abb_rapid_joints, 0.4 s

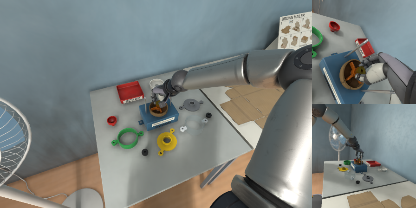R joints 146 43 14 109 -75 -19 24, 526 -209 103, 0 0 -100, 95 32 0, 19, tips 13 23 104, 20 54 106, 5 55 105, -8 35 48. Torso joints 629. Base. Head -22 48. Camera 124 -33 581, 62 -25 -74, -38 -92 0
MoveAbsJ [145.8,43.3,13.6,108.8,-75.3,-18.5,24.4], vmax, fine, tool0;
g_MoveTo 19.0;
Set_thumb [12.9,23.2,104.4];
Set_index [19.8,54.3,105.7];
Set_middle [5.2,55.3,105.2];
Set_ring [-8.2,34.7,47.7];
Set_torso [629.0];
Set_base [0.0,0.0,0.0];
Set_head [-22.4,47.7];

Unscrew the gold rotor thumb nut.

MoveAbsJ [122.8,59.2,45.5,92.1,-46.3,-46.4,-49.1], vmax, fine, tool0;
g_MoveTo 4.4;
Set_thumb [14.7,43.0,97.8];
Set_index [17.9,42.2,101.8];
Set_middle [5.0,45.2,102.0];
Set_ring [-8.2,35.7,46.8];
Set_head [-22.2,47.7];
